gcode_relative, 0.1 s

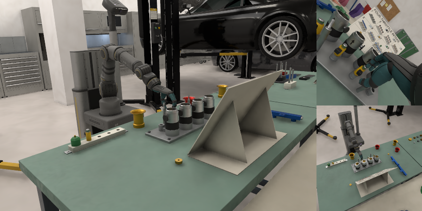R 623 -52 93, 24 0 -97, 97 3 24, 36, tips 13 15 104, 18 63 106, 3 64 105. Base. Camera 1359 -859 419, -68 68 -28, 71 70 -4

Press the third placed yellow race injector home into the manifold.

G91 G1 X0.0 Y0.3 Z0.6 A0.0 B0.0 C0.0 S35.5
